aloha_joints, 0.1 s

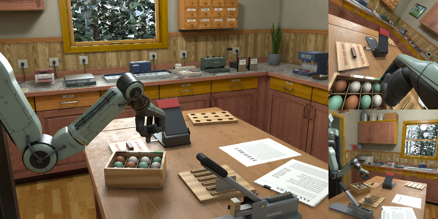R joints -52 14 116 27 -99 -31, 302 457 140, -3 3 -100, -10 99 3, 0, tips 27 52 97, 23 57 149, 8 52 90, -13 48 80. Torso joints 708. Base. Camera 1026 -403 574, -58 77 -27, 80 60 -2
[-0.904, 0.241, 2.024, 0.473, -1.734, -0.547, 0.00, 0.027, 0.052, 0.097, 0.023, 0.057, 0.149, 0.008, 0.052, 0.090, -0.013, 0.048, 0.080, 0.708, 0.000, 0.000, 0.000]

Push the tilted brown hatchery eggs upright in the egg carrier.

[-0.934, 0.139, 2.144, 0.511, -1.748, -0.517, 0.00, 0.028, 0.054, 0.098, 0.022, 0.058, 0.149, 0.008, 0.052, 0.090, -0.014, 0.048, 0.080, 0.708, 0.000, 0.000, 0.000]
